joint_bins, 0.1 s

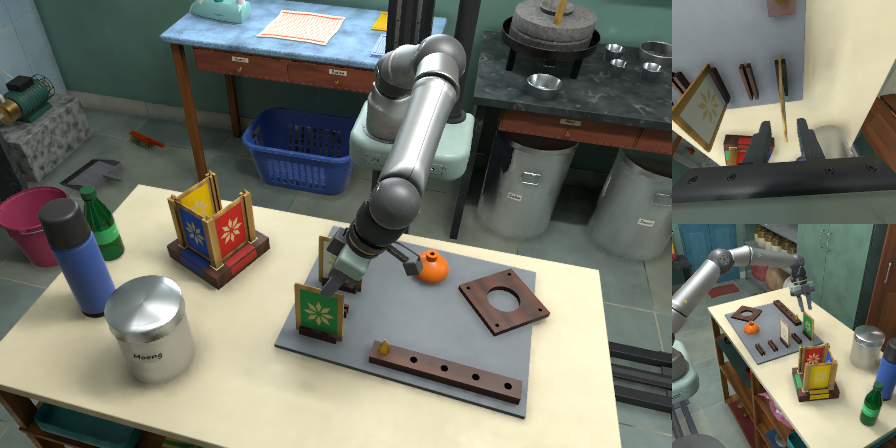R joints -25 55 -35 57 3 73 96, 711 13 167, 3 -43 -90, 100 -5 5, 32. Torso joints 540. Camera 1318 181 884, -71 -19 -67, -26 96 1

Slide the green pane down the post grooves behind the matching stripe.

128 130 128 130 128 125 128 73 128
